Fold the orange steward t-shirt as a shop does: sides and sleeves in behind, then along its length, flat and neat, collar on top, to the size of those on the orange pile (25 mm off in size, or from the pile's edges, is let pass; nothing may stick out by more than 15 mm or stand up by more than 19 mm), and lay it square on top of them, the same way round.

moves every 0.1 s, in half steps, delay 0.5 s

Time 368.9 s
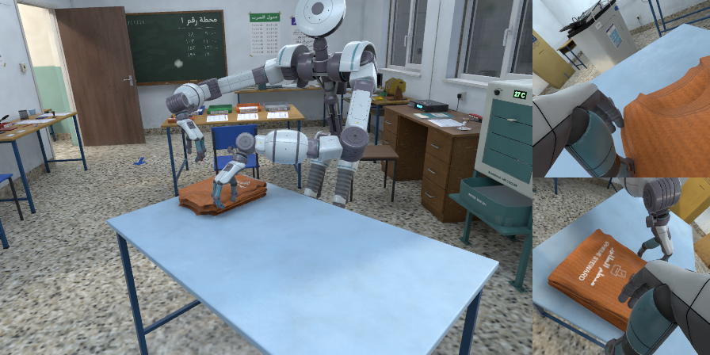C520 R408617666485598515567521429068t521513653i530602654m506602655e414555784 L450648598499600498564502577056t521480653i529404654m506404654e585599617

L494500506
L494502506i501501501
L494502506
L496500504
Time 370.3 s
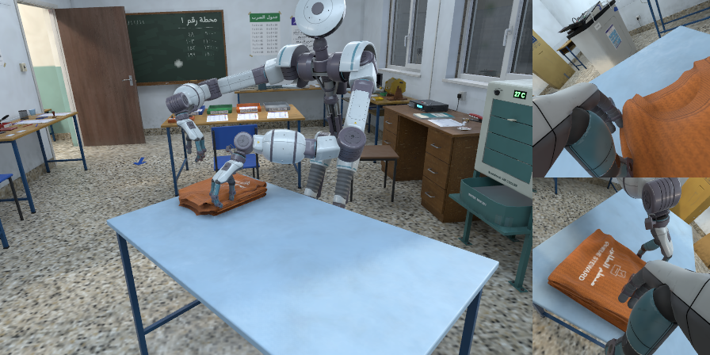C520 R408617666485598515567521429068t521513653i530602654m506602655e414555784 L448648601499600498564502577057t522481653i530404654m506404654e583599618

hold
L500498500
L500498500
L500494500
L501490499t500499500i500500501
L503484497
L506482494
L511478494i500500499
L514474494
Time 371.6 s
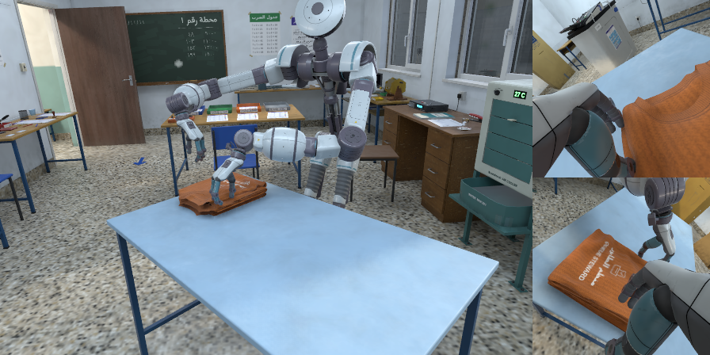C520 R408617666485598515567521429068t521513653i530602654m506602655e414555784 L450643600499600498564502577056t522480653i530404655m506404654e584598617

L534478508506506497500
L540478511507506496500e532488484
L546478513506506494500e536488482
L547476517504504496500e536490485
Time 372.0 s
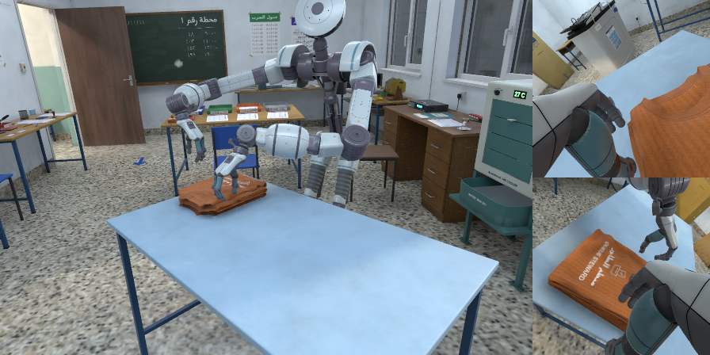C520 R408617666485598515567521429068t521513653i530602654m506602655e414555784 L454638600501600500566500575056t522480653i530404654m506404654e587597615

L550480520504504496500e541494489
L550480520506504497500e541494489
L546484519504504496500
L537490516504504496500
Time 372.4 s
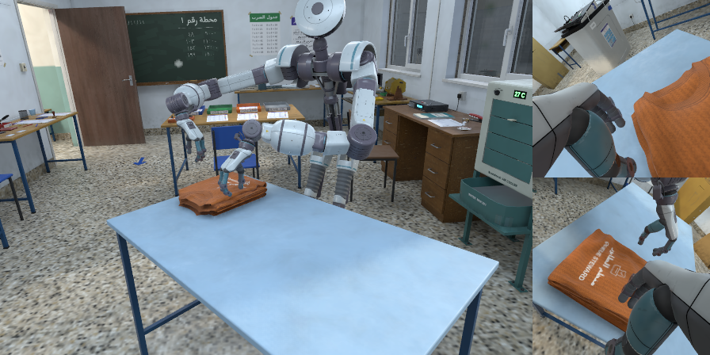C520 R408617666485598515567521429068t521513653i530602654m506602655e414555784 L461634602503600503568496573056t522480653i530404654m506404654e594595612

L523492511
L513496504
L506500503
hold
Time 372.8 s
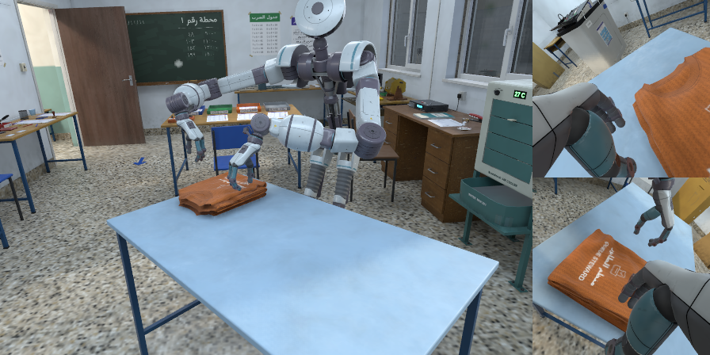C520 R408617666485598515567521429068t521513653i530602654m506602655e414555784 L471631606505600505570493571056t522480653i530404654m506404654e602594610

hold
hold
L493500502501500499500t500503500i500497500m500497500
L484500502
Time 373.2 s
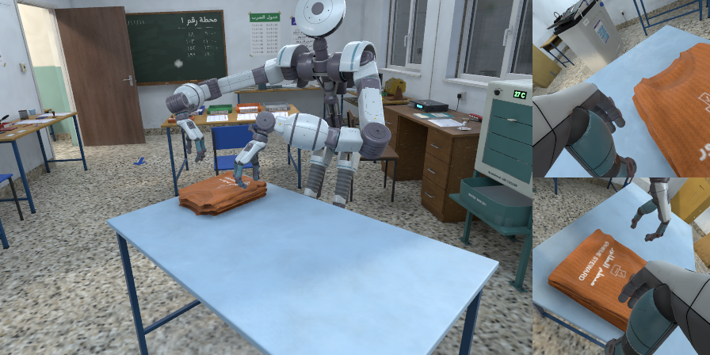C520 R408617666485598515567521429068t521513653i530602654m506602655e414555784 L475629607506600506571491570056t522480653i530404654m506404654e605594609

L469498503503502497500
L455500507504502496500
L438498510507502493500t500501500
L428500511508502491500
L427498510508504491500
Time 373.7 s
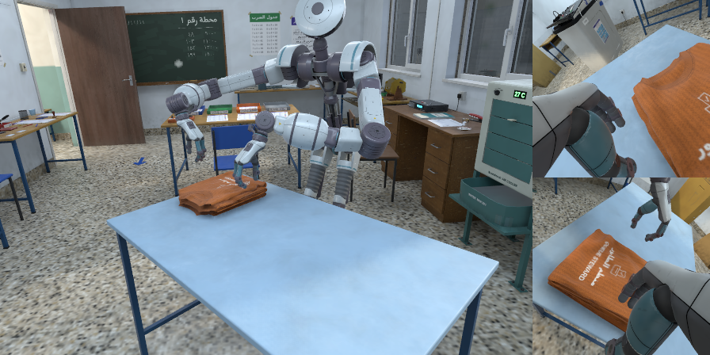C520 R408617666485598515567521429068t521513653i530602654m506602655e414555784 L474629608507600507571490570060t522482653i530402654m506402654e603594609

L429500510508504491500e420478511
L437498508508502491500
L442498505508502491500
L448502505508502491500
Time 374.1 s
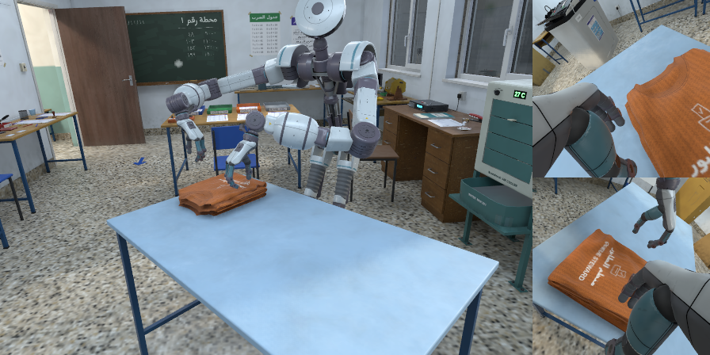C520 R408617666485598515567521429068t521513653i530602654m506602655e414555784 L461629610513598512571483568062t522483653i530401654m506401654e590592611

L452502504507502493500
L459508502504502496500
L468520502503502497500
L477534500
